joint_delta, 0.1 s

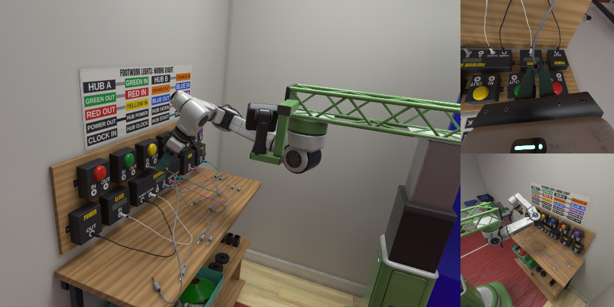R joints 21 98 -69 108 -104 98 -110, 766 253 342, 48 13 -87, -25 97 1, 13. Torso joints 415. Base. Camera 210 1095 753, 32 -89 -33, -92 -37 9

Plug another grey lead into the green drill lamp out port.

R563503453502520484545487 T499 B500500500
